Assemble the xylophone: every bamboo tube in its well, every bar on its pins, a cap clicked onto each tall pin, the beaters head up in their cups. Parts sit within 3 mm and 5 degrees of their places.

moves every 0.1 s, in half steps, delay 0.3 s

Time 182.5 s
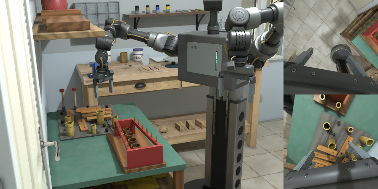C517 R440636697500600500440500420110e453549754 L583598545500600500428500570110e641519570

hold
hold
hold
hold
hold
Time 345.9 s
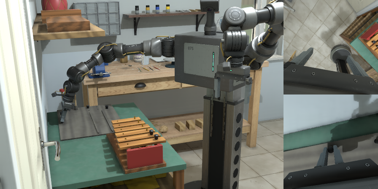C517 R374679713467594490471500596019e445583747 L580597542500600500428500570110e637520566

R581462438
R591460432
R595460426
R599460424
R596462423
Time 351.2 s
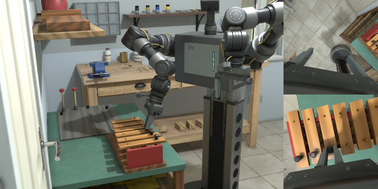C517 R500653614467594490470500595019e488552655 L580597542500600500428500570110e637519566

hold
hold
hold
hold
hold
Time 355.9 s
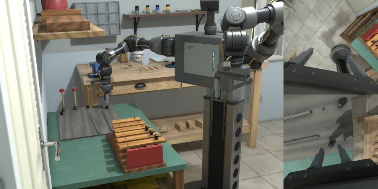C517 R436673774499600500471500596044e481580808 L580597542500600500428500570110e637519566

hold
R500504500
R498512501498498501500
R499522503
R501530502
R500532500
R500530500
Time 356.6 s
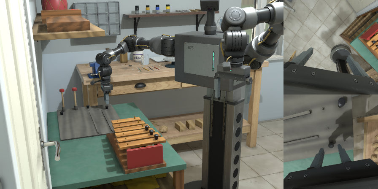C517 R436674774499600501470499596044e480580807 L580597542500600500428500570110e637519566

R500522500
hold
hold
hold
R500500500500500500460
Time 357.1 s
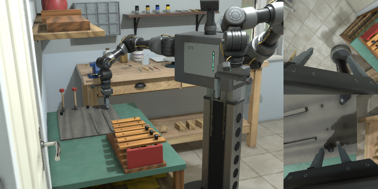C517 R436681774499600500470500595044e478580805 L580597542500600500428500570110e637519566

R500500500500500500460
R500500500500500500460
R500500500500500500471
hold
hold
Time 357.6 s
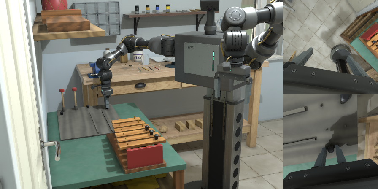C517 R436681774499600500470500595029e478580805 L580597542500600500428500570110e637519566

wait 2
R500488500
R502478499
R504474490
R510478476
R519484453
R529488429
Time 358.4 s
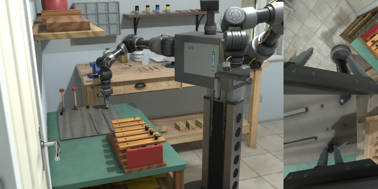C517 R436679774499600500470500595019e479580806 L580597542500600500428500570110e637519566

R540492408
R543494395499500498500
R547496389
R547496388
R547492389
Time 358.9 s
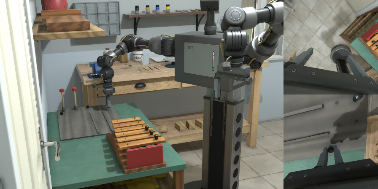C517 R440676765499600500470499595019e476579804 L580597542500600500428500570110e637519566

R549488389
R547482389e435492410
R548476387e435486395
R547468388e438480387
R549464389
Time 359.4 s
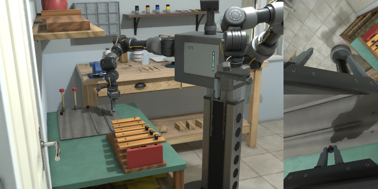C517 R451674736500600500470500595019e463579790 L580597542500600500428500570110e637519566

R547460389
R547458388
R547454388e469454357
R548452387e479440355
R548450387
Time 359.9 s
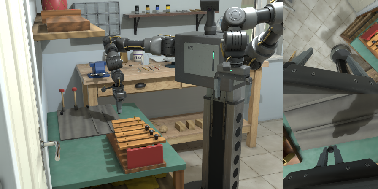C517 R462667710499600500470500595019e449575764 L580597542500600500428500570110e637519566

R547450389
R547448389e517436368
R545448390e526430375
R547446388e536436377
R548448387e538452389
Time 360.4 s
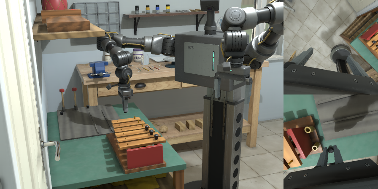C517 R473656683499600500470500595019e444564731 L580597542500600500428500570110e637519565

R549460389
R547474389
R545490390
R545502390499500498500
R543512400
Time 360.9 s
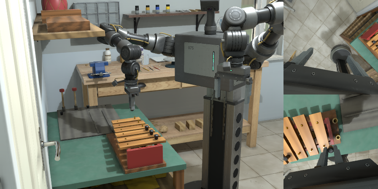C517 R484644657500600500470500595019e452550703 L580597542500600500428500570110e637519566

R538516413500500500500
R528518437
R517520458
R508518482
R501512493
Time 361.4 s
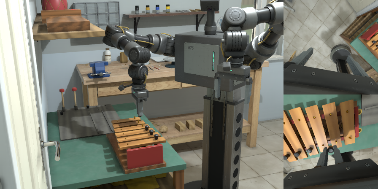C517 R494644633500600501470499595019e463552680 L580597542500600500428500570110e637519566

R500506500
hold
hold
hold
R498504501
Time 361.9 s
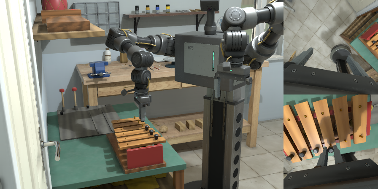C517 R496648627500600501470499595019e466555674 L580597542500600500428500570110e637519566

R498508501
R500516500
R500520500498500501500e499508498
R500524500e502510495
R501524502
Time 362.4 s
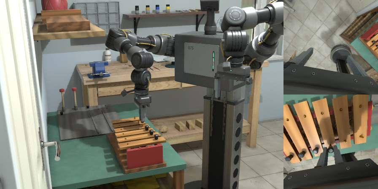C517 R496649627500600501470499595019e466555674 L580597542500600500428500570110e637519566

R501524502
R500520500
R500518500
hold
hold
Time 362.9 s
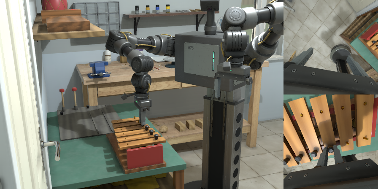C517 R496653627500600500470500595019e466558674 L580597542500600500428500570110e637519566

hold
hold
R501504502
R501496502
hold
hold
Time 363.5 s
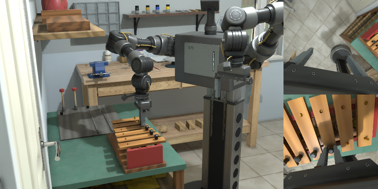C517 R496654627500600500470500595019e466559673 L580597542500600500428500570110e637519566

hold
R500496500500500500511
hold
hold
hold
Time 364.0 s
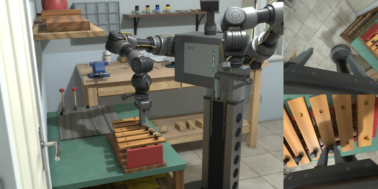C517 R496654627500600500470500595019e466559674 L580597542500600500428500570110e637519566

hold
hold
R501488502
R499478503
R494468511
R486468523500502500514
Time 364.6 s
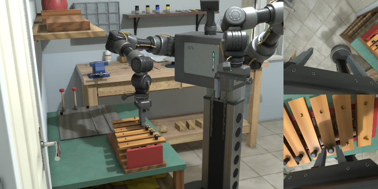C517 R496654627500600500470500595030e466558674 L580597542500600500428500570110e637519566

R471470545500504500500
R458474567502506499500
R445482588502508499500
R438488601500510500500e447486602
R434496607500512500500e447492613
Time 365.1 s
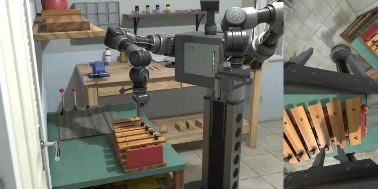C517 R493647633500600500472500596044e463554679 L580597542500600500428500570110e637519566

R434500607500512500500e453498617
R432506608502510499500e458508619
R432510608502510499500e464512623
R433512606500510500500e473514624
R434516607500512500500
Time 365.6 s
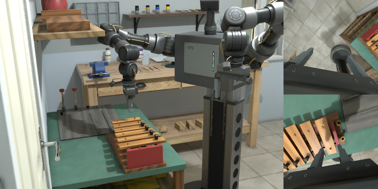C517 R480645654500600499479501598044e452552702 L580597542500600500428500570110e637519566

R432518608500512500500
R432520608501510502500
R432522608501510502500
R432524608501510502500
R434524607500512500500e520526617
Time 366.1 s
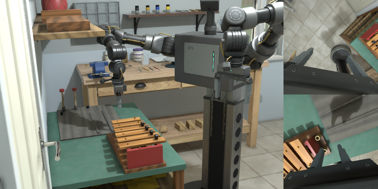C517 R464648679500600499488501599044e446556733 L580597542500600500428500570110e637519566

R434524607500512500500e527528606
R433524606500512500500
R433524606501510502500
R432526608501510502500
R432526608503510501500
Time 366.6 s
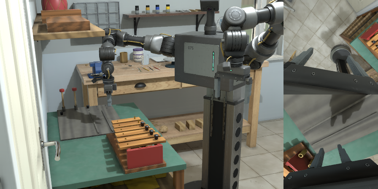C517 R449653705500600499496501600044e449563762 L580597542500600500428500570110e637519566

R432526608502512499500
R433526606501512502500
R433526606501512502500
R431526606501510502500
R432524608501510502500
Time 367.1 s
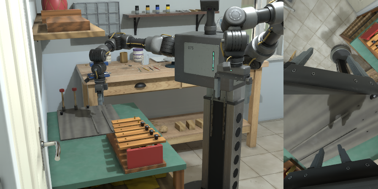C517 R432660732501600500506500600044e457572781 L580597542500600500428500570110e637519566

R431524606501510502500
R431522606501512502500
R433522604501510502500
R438520595501510502500
R445518581501508502500
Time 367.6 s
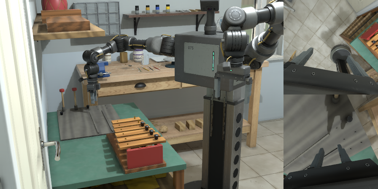C517 R416666758500600499514500599044e463576790 L580597542500600500428500570110e637519566

R457516559501506502500
R470516538501504502500
R485512517
R493510505
hold
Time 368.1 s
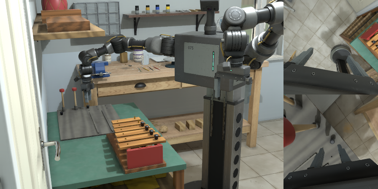C517 R404671778500600499521501598044e461577787 L580597542500600500428500570110e637519566

R500502500
hold
hold
R502508499502500499500
R503518501
R501530502
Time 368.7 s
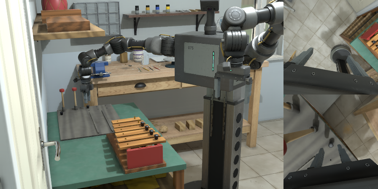C517 R403672779499600500522500598044e459578785 L580597542500600500428500570110e637519566

R500536500
R499536498
R500530500
R500518500
hold
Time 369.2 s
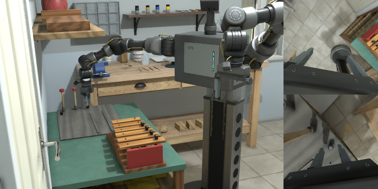C517 R403677779500600501522499598044e458579783 L580597542500600500428500570110e637519566

hold
R501500502500500500460
R501500502500500500460
R500500500500500500460
R500500500500500500463
hold
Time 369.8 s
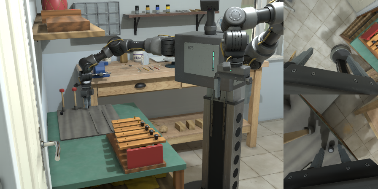C517 R403681779500600500522500598044e457580782 L580597542500600500428500570110e637519566

hold
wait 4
R500484500
R501468497
R506452489
R515446479
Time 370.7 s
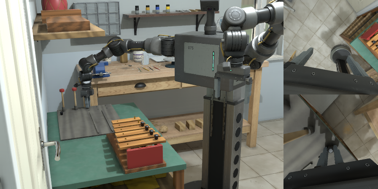C517 R403681779500600500522500598019e457580781 L580597542500600500428500570110e637519566

R529444455
R542446435
R555452414
R565456402
R567462396
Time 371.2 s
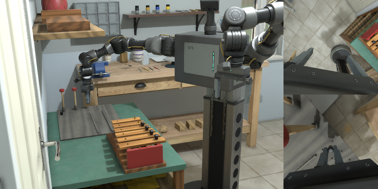C517 R405673777499600500522500598019e461578787 L580597542500600500428500570110e637519566

R569466394
R570470393
R570472393
R570474393
R570474393
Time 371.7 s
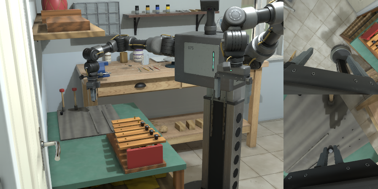C517 R419661753499600501522499598019e464576791 L580597542500600500428500570110e637519566

R570476391
R571478390e461472432
R570480393498500496500e462454423
R570480393e462446409
R569480396
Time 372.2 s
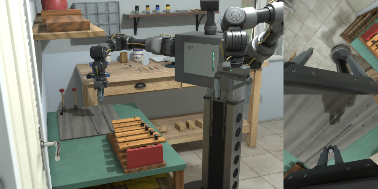C517 R435655729499600501522500598019e458574782 L580597542500600500428500570110e637519566

R571482395e469454387
R570484393e474452379
R569484394e480454378
R569484394e488464373
R569486396e495470374
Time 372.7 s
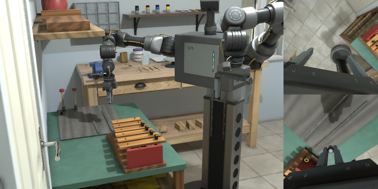C517 R451650704500600500522500598019e449563761 L580597542500600500428500570110e637519566

R571488395
R569490396
R569492394
R569496394
R569498396e533492376
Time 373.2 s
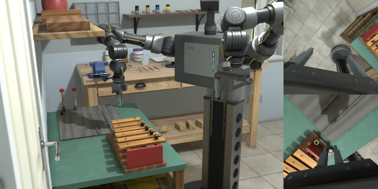C517 R467647679500600500522500598019e446554731 L580597542500600500428500570110e637519566

R567500396e538496383
R562504405498500501500e541498394
R554508417e539506410
R540508440e532504435
R525506461
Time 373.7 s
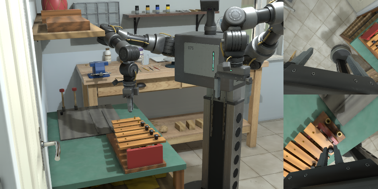C517 R482646654500600500522500598019e452552701 L580597542500600500428500570110e637519566

R512506482
R502506495
hold
hold
hold
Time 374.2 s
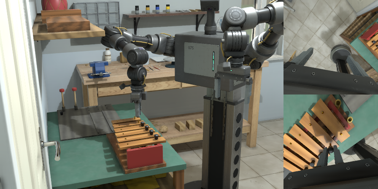C517 R491647641500600500522500598019e459553686 L580597542500600500428500570110e637519566

R500504500
R500508500
R501516502
R501522502
R500526500
